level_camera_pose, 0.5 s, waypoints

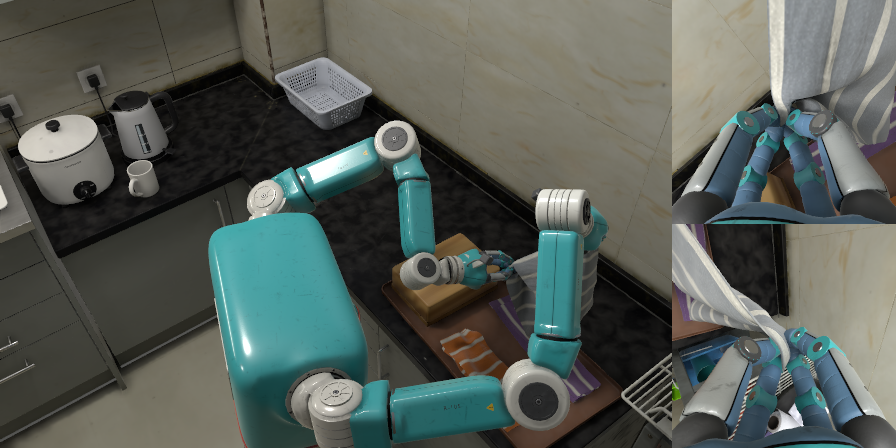R 413 826 794, 49 76 43, 87 -38 -31, 0, tips 0 -3 123, 7 0 125, 0 8 128, -5 0 127. L 309 1008 895, 94 25 22, 28 -23 -93, 0, tips 0 6 124, 5 0 123, 0 -4 124, -4 0 127. Base. Camera 1259, -5 69 72, 100 7 0
R603707449549576543587462469000t500500500i500500500m500500500r500500500 L577752474594525522528477407000t500500500i500500500m500500500r500500500 B500500500

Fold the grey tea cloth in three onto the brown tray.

R599704456551573545586461466000t500534467i456500446m500447437r553500438 L578757470596523516525450417000t500465467i458500450m500543448r549500440
